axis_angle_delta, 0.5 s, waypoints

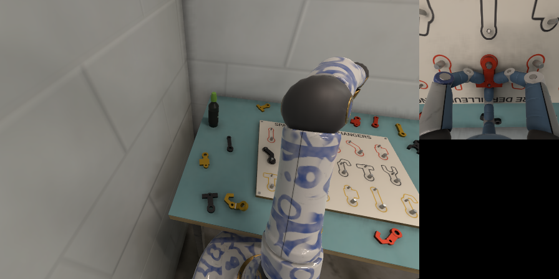R 484 -229 994, 0 1 -100, 68 74 1, 20, tips 0 -17 132, 15 8 132, -17 9 133. Base. Camera 19 151 1509, 67 0 -74, -1 -100 0

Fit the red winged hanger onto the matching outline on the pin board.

position: 0.0 0.7 2.0; rotation: 0.00 0.00 -1.00 1.3; gripper: 3.5; thumb: 0.0 -0.7 0.0; index: 0.7 0.4 0.0; middle: -0.6 0.4 -0.1
base: 0.0 0.0 0.0
